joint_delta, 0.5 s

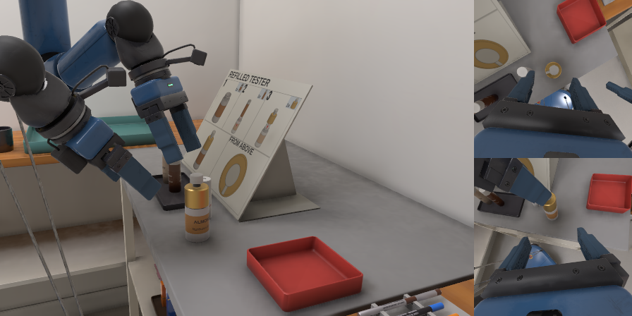R joints -14 -22 124 27 -70 137, 375 -44 143, 38 53 -75, 81 -58 0, 92. L joints -30 -8 123 -9 -92 -158, 421 62 164, 40 -4 -91, -10 -100 1, 70. Torso joints 830. Base. Camera 643 -581 351, -18 94 -29, 98 20 2

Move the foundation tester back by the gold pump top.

R495501507486487512500 L499493502499513488501 B500500500
